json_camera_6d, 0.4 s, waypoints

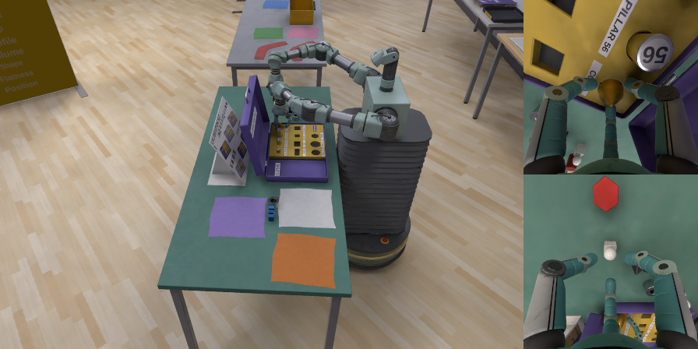R 89 -492 2476, 4 75 65, 83 34 -44, 46, tips 0 -31 146, 27 15 147, -27 15 147. L 107 -281 2306, 3 75 66, -56 56 -61, 47, tips 0 31 147, 27 -16 147, -28 -16 147. Base. Camera 1354, -4 -75 -66
{"right": {"position": [0.089, -0.492, 2.476], "rotation": [0.556, -0.562, 0.613, 0.830, 0.339, -0.442], "gripper": 0.046, "thumb": [0.000, -0.031, 0.146], "index": [0.027, 0.015, 0.147], "middle": [-0.027, 0.015, 0.147]}, "left": {"position": [0.107, -0.281, 2.306], "rotation": [0.830, 0.346, -0.437, -0.556, 0.561, -0.613], "gripper": 0.047, "thumb": [0.000, 0.031, 0.147], "index": [0.027, -0.016, 0.147], "middle": [-0.028, -0.016, 0.147]}, "base": [0.000, 0.000, 0.000]}

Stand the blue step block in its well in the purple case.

{"right": {"position": [0.088, -0.492, 2.477], "rotation": [0.556, -0.559, 0.615, 0.831, 0.345, -0.437], "gripper": 0.046, "thumb": [0.000, -0.031, 0.146], "index": [0.028, 0.015, 0.147], "middle": [-0.027, 0.015, 0.147]}, "left": {"position": [0.107, -0.289, 2.299], "rotation": [0.831, 0.348, -0.434, -0.556, 0.564, -0.611], "gripper": 0.049, "thumb": [0.000, 0.033, 0.147], "index": [0.027, -0.016, 0.147], "middle": [-0.028, -0.016, 0.147]}, "base": [0.000, -0.001, 0.000]}
